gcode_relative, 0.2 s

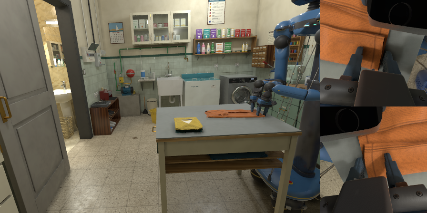R 323 -48 837, 10 14 -99, 100 0 10, 42. L 323 50 837, 10 -14 -99, -100 0 -10, 42. Base. Camera 1032 1379 1298, 7 -96 -27, -100 -6 -5

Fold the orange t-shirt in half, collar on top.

T1 G91 G1 X1.9 Y0.2 Z0.0 A0.0 B-0.5 C0.0 S32.4
T2 G91 G1 X1.9 Y0.2 Z-0.7 A0.1 B-0.5 C0.0 S29.2
